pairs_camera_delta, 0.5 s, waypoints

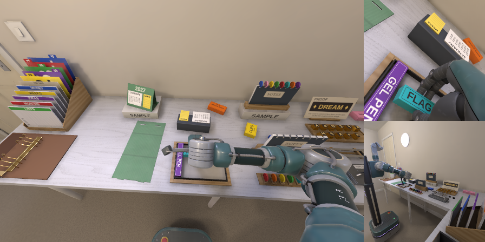R 46 139 596, 1 66 75, 4 -75 66, 21, tips 15 30 124, 23 65 125, 6 66 125, -10 43 56, -22 42 51. Base. Camera 594, 0 -67 -74

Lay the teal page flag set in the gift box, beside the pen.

position x=-1 y=+10 z=+11 rotation rx=+0.0 ry=+0.0 rz=+0.0 grip=-15 thumb thumb_x=+1 thumb_y=+14 thumb_z=-4 index index_x=-1 index_y=-8 index_z=-2 middle middle_x=+0 middle_y=-6 middle_z=-3 ring ring_x=+0 ring_y=+0 ring_z=+0 little little_x=+0 little_y=+0 little_z=+0 | base forward=+0 left=+0 turn_left=+0.0
